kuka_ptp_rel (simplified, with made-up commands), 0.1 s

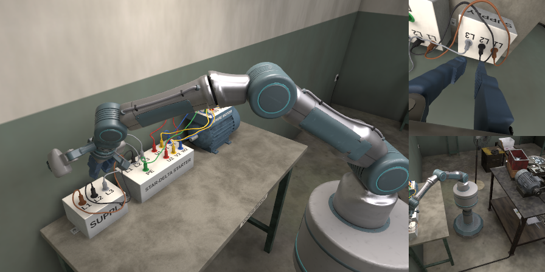R joints -59 52 57 -26 49 55, 520 650 195, 48 15 -86, -30 95 0, 22. Torso joints 179. Base. Camera -196 765 731, 70 -50 -52, -56 -83 4

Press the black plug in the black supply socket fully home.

PTP_REL {A1 -0.10, A2 1.40, A3 -0.27, A4 -0.43, A5 -0.78, A6 0.71}
